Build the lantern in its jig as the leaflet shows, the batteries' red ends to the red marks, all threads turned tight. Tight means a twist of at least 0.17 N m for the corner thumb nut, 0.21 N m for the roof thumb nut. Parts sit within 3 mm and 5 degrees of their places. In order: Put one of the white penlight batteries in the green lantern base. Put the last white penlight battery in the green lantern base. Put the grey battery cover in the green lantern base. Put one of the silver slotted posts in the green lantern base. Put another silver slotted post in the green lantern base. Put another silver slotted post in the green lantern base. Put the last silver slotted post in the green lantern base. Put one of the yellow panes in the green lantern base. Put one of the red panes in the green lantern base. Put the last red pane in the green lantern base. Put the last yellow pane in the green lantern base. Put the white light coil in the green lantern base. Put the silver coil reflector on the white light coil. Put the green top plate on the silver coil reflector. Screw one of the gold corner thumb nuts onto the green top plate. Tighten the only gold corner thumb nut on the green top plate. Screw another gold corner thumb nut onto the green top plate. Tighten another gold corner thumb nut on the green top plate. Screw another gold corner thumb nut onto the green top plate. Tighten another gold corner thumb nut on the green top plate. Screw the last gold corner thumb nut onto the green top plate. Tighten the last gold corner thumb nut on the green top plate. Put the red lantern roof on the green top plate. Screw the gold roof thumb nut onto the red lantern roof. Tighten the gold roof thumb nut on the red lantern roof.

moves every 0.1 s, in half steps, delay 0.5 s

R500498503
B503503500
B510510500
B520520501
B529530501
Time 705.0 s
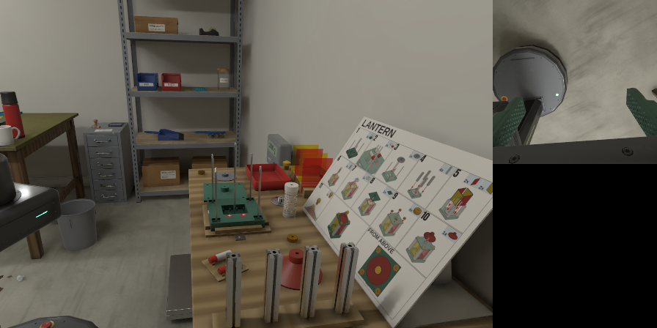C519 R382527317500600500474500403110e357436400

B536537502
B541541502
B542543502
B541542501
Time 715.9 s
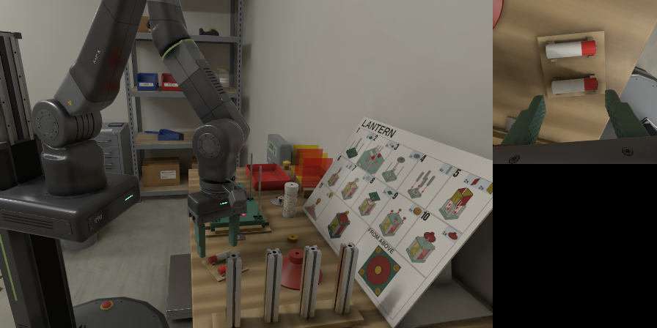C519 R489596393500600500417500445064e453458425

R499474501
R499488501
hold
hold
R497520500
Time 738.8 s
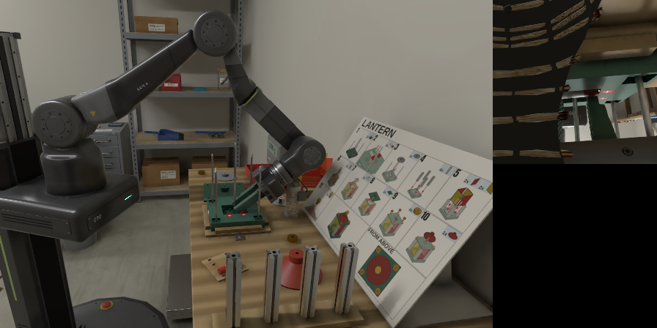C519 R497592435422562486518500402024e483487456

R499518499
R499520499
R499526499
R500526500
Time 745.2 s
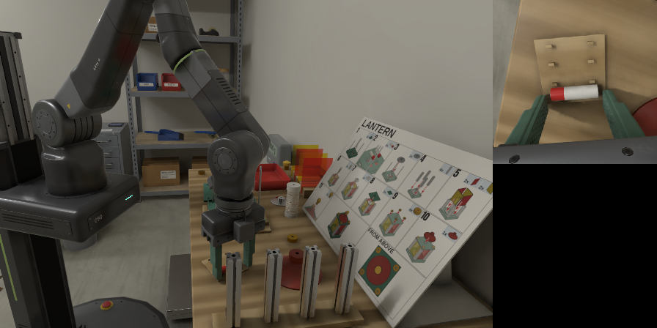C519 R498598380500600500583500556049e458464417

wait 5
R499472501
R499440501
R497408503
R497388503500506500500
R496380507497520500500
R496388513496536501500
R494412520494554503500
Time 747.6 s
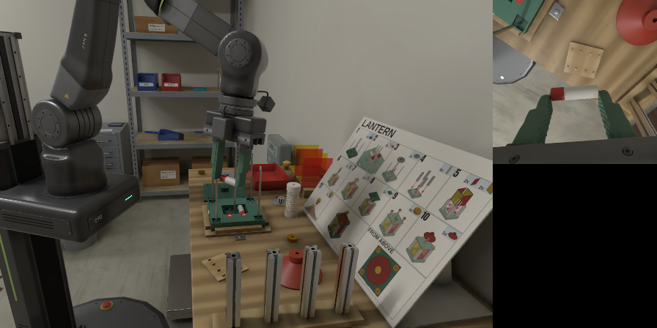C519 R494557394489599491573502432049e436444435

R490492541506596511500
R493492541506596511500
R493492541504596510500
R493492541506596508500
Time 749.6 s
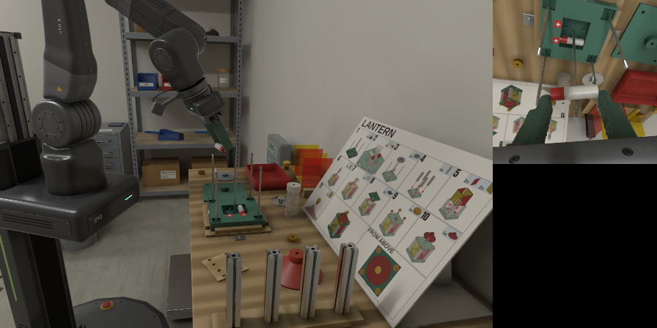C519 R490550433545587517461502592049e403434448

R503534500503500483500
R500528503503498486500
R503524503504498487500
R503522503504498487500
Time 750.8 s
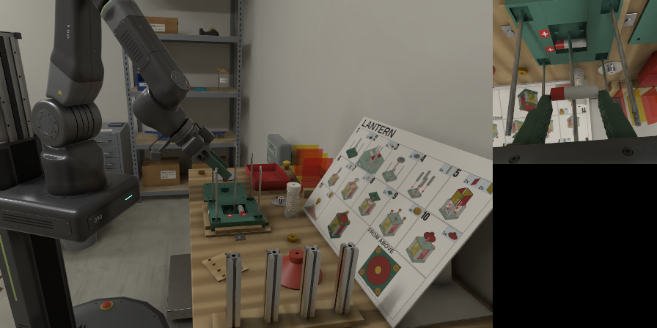C519 R492569435570570513482499598049e420438438

R501534501
R499520501
hold
hold
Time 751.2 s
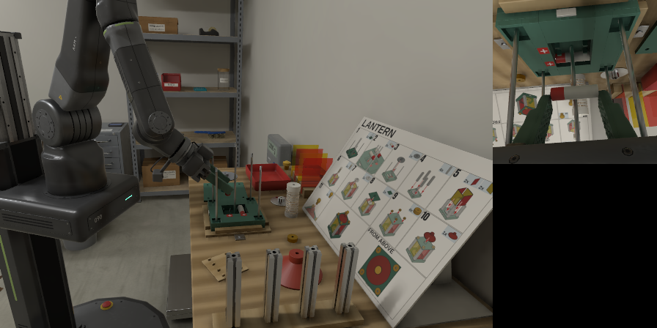C519 R493580435576564514482500598049e439449422

hold
hold
R500512503
R501522501499500501500
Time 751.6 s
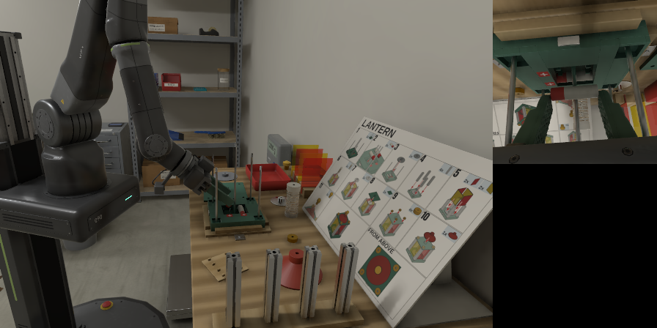C519 R494585435576564514482500598049e445454417

R501522501
R499516501
R499514501
R497512500
R499508501
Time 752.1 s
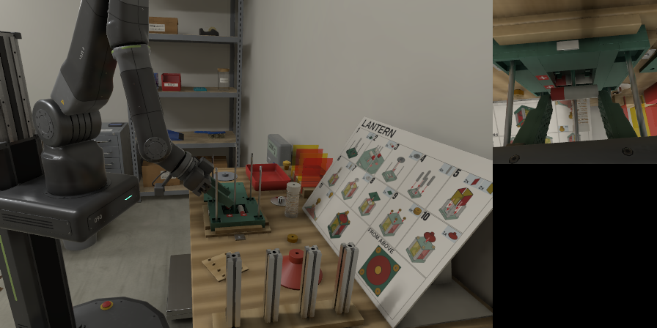C519 R494587435575564514482500598049e446455417

hold
R499502501
hold
hold
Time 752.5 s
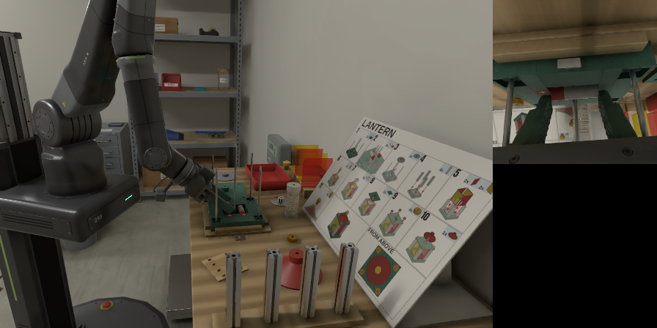C519 R494591435575564514482501598049e451460414

hold
R499502501499500501510
R499502501499500501508
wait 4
R500498500
R501486501500500500500
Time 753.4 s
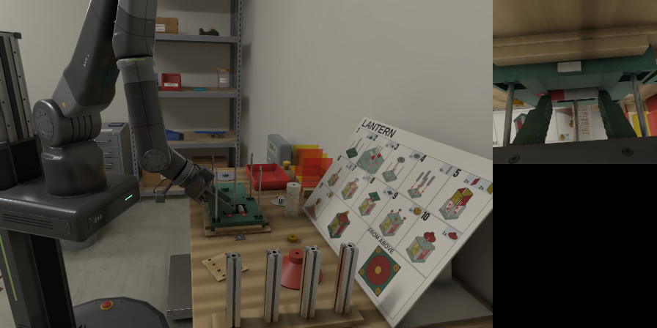C519 R494591435575564514482500598049e452461413

R503474503
R501480501
hold
hold
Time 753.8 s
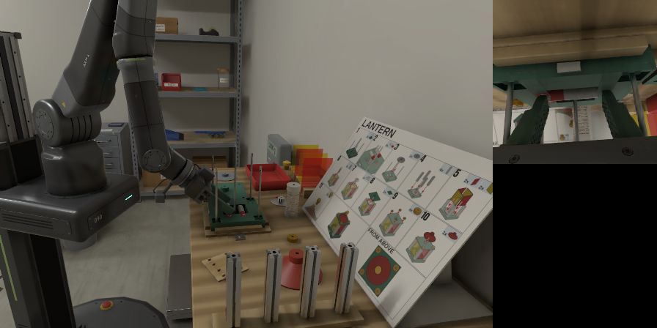C519 R494591435575564514482500598057e452461413

R499500501500500500467
hold
hold
R497498500
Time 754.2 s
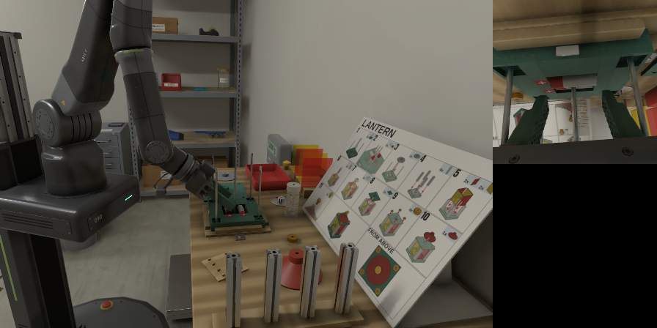C519 R494588435575564514482500598057e448457416

hold
hold
R499500501
R501510501
R501518501
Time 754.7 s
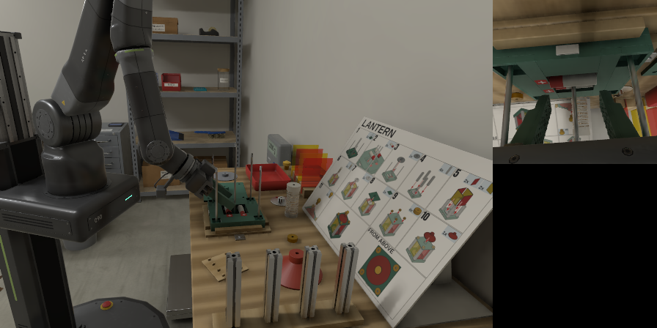C519 R495588435575564514482500598041e448457416

R500518500
R499516501
R499516501
R499518501
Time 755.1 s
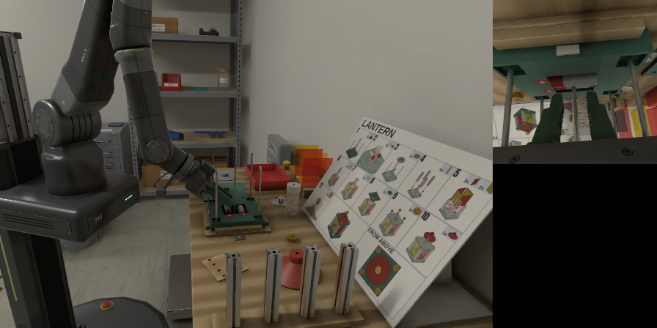C519 R494588435575564514482500598024e448457416

R496520501
R496522501
R493522501
hold
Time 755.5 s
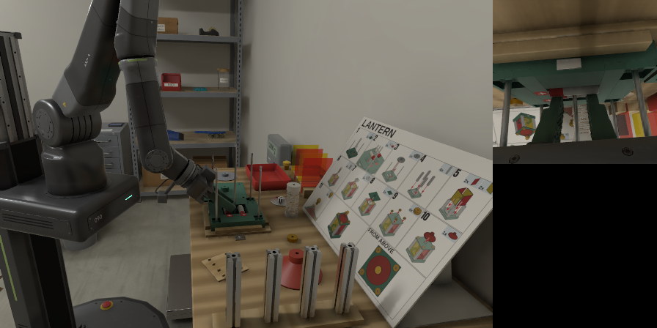C519 R495592435576564514482500598024e452461414

hold
hold
hold
hold
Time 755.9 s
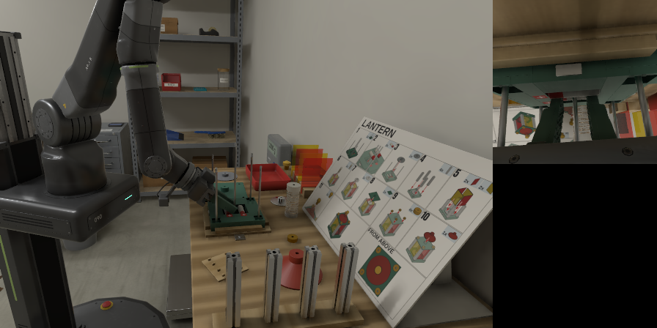C519 R496593435578561514482501598024e455464412

hold
R490504501
R492492500
R489482500
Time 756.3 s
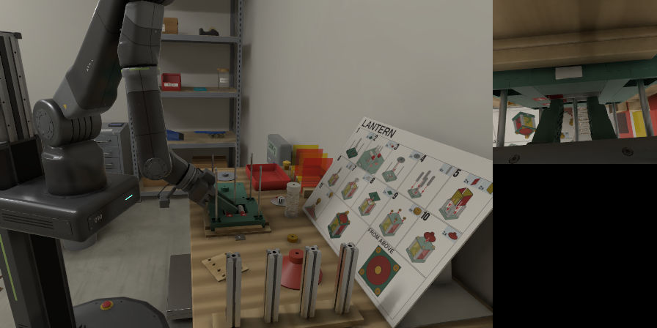C519 R496593435578561514482500598024e455465411

R490478501
R494494503
R496512501
R499520499
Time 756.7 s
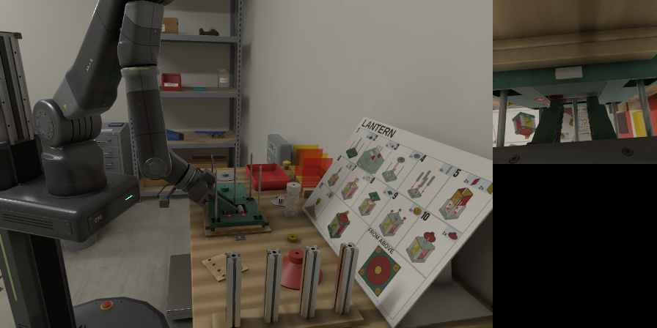C519 R496593435578561514482500598024e455465411

R500518500
R499520501
R499522501
R497522503
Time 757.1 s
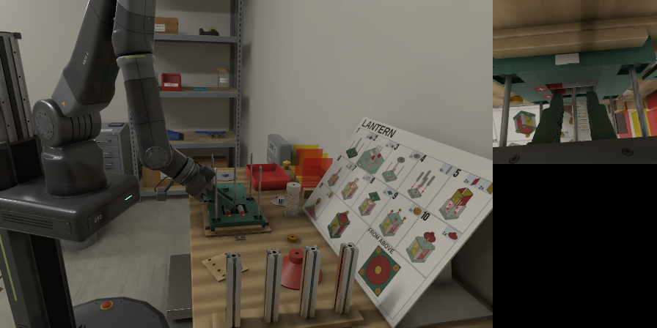C519 R495591435576564514482500598024e451459414

hold
R493520501
hold
R493518501
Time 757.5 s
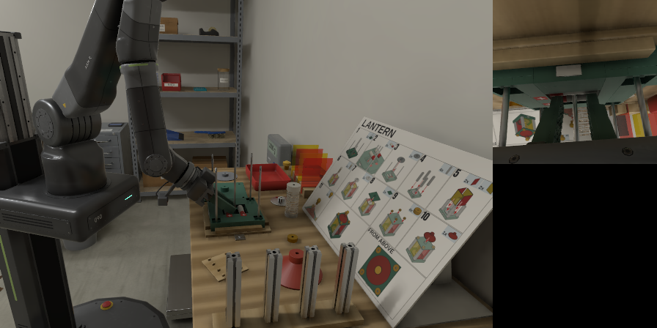C519 R496593435577563514482500598024e454463412

R494504503
R494488503
R492460500
R490436499
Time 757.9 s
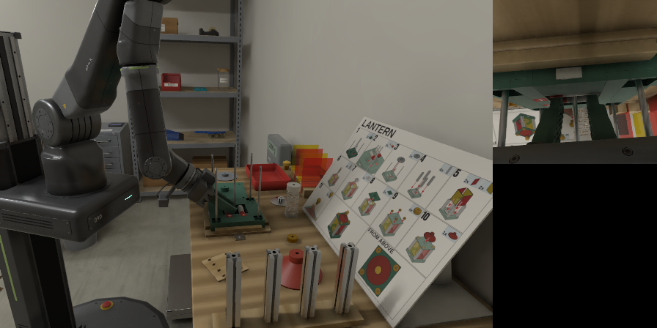C519 R496593435577562514482500598024e455464411

R489424500
R490420501500500503500
R492430503500500508500
R493448501499500513500
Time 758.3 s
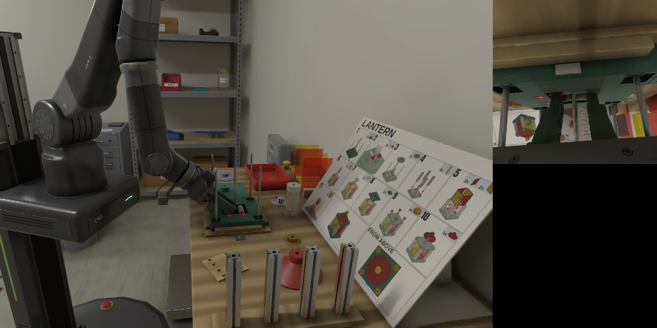C519 R495591435576564514482500598024e453462413

R494462500497500514500
R494470500496500516500
R494476500497500517500
R496478499497502514500
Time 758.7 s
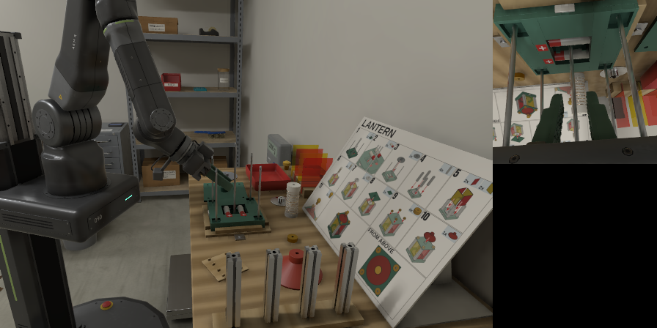C519 R493573435574566514482499598024e429442430

R497478497497502514500
R496476499497502514500
R497472500497502514500
R494466500497500517500
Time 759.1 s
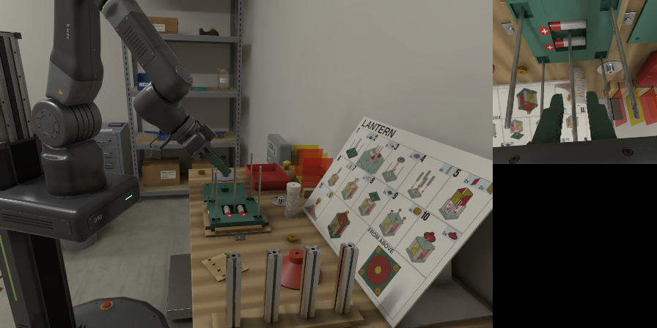C519 R492566435567573513481500598024e418437440

R494452497497500517500
R494440500496500516513
R496444510494494511500
R496458524493482504500
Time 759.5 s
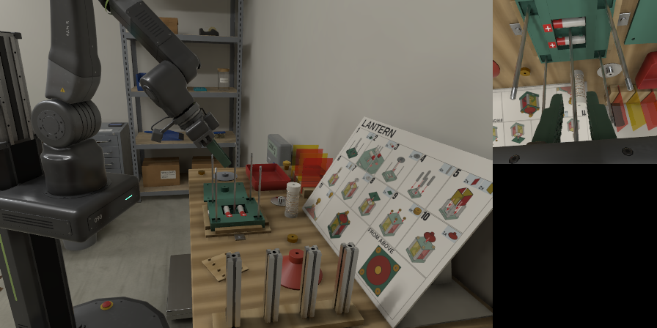C519 R492561435559580511482500598024e411435447

R496486555489460503500
R495510585483440506500
R495522608477424509500
R492526619476414510500
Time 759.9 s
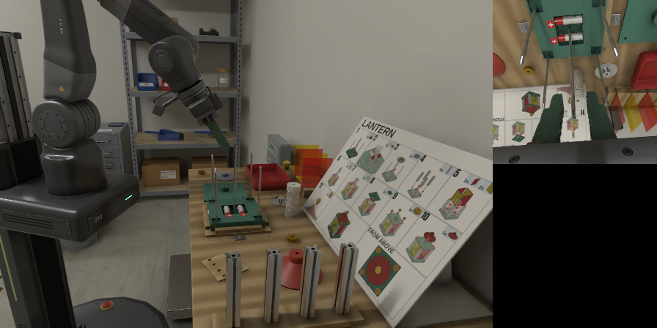C519 R491550435549587509481500598024e400433449

R491528623476410510500
R489528622476410510500
R489528622476410510500
R489528622476410510500
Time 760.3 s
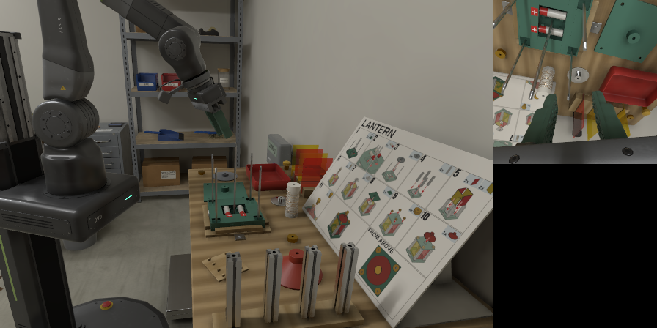C519 R490548450541590516448509585037e396433451

R489528619476410510500
R491530615476410510500
R493538603479418510500
R495552588483432509500
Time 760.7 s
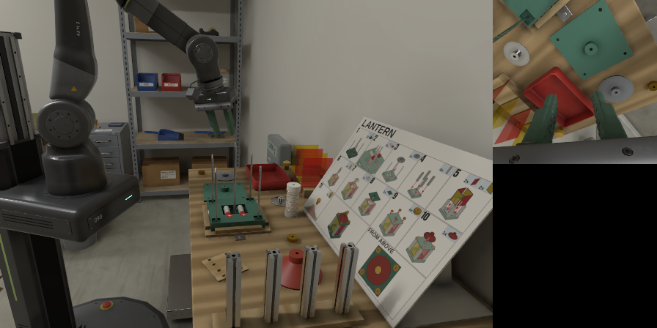C519 R488554476522596518406515531037e406434456

R496574561489452506500
R496592535494472503500
R499596513499488501500
R499588501
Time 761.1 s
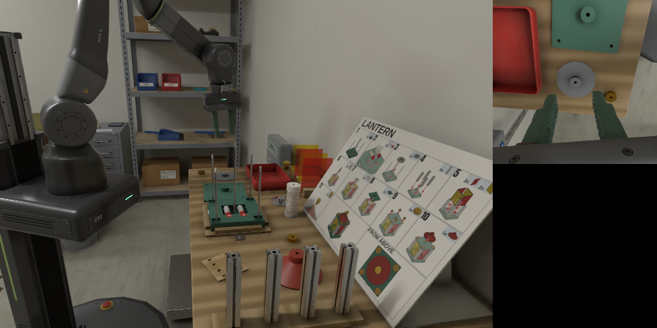C519 R486560502505600508407507463037e418438469

R499568499
R497544497
R497520497
hold
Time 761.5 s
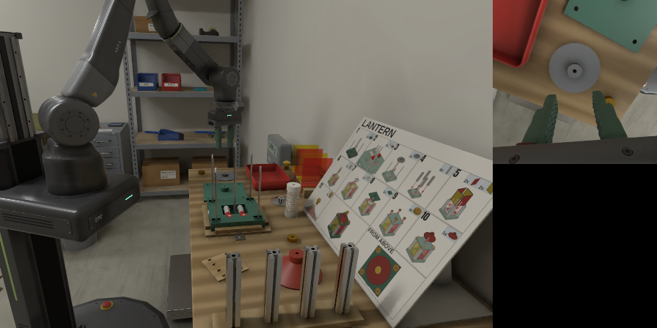C519 R485578514499600500424500435037e430447486

R499500499
hold
hold
hold
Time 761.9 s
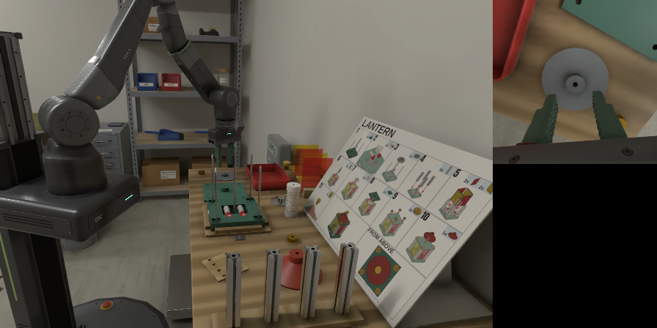C519 R485591514499600500424499435037e438455493

hold
hold
R499498496
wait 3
R499518499499500499500
R500536497
R501540499
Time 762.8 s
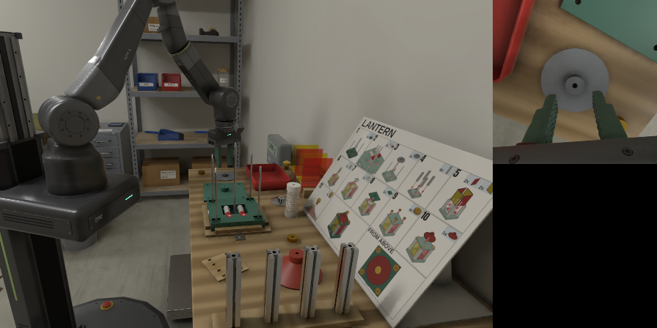C519 R485591514499600500424500435037e438455494

R500530497500500500479
R499516499
R499506499
hold
